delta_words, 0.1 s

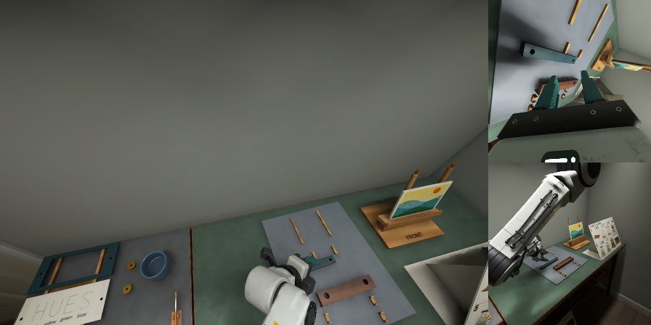R 201 619 137, 69 65 31, 31 -66 68, 43. Base. Camera 721, 0 73 68, 100 0 0

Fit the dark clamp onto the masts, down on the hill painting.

R right 2 down 6 near 29 tipnear 13 ccw 9 tipright 5 B500500500
